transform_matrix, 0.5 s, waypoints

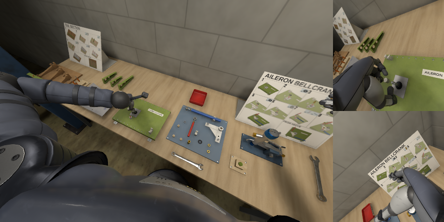R 461 -384 359, 58 69 -43, 63 -72 -29, 96, tips 15 -12 123, 21 106 124, 4 106 125, -13 107 122, -28 104 102. L 437 327 73, 1 -1 -100, -82 -58 0, 17, tips 17 -24 107, 17 -69 108, 6 -44 75, -10 -40 66, -21 -39 59. Base. Head 17 56. Camera 118 21 613, 54 16 -83, 29 -96 0
right matrix: 0.511 0.633 0.582 0.461 0.102 -0.717 0.690 -0.384 0.854 -0.293 -0.431 0.359; gripper: 0.096; thumb: 0.015 -0.012 0.123; index: 0.021 0.106 0.124; middle: 0.004 0.106 0.125; ring: -0.013 0.107 0.122; little: -0.028 0.104 0.102
left matrix: 0.577 -0.817 0.012 0.437 -0.817 -0.577 -0.014 0.327 0.018 -0.002 -1.000 0.073; gripper: 0.017; thumb: 0.017 -0.024 0.107; index: 0.017 -0.069 0.108; middle: 0.006 -0.044 0.075; ring: -0.010 -0.040 0.066; little: -0.021 -0.039 0.059
base: 0.000 0.000 0.000
head: 0.293 0.972

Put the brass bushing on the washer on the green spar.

right matrix: 0.511 0.633 0.582 0.462 0.103 -0.717 0.690 -0.384 0.853 -0.293 -0.431 0.358
left matrix: 0.577 -0.817 0.011 0.437 -0.817 -0.577 -0.013 0.327 0.017 -0.001 -1.000 0.084; gripper: 0.019; thumb: 0.017 -0.021 0.111; index: 0.017 -0.074 0.114; middle: 0.006 -0.044 0.080
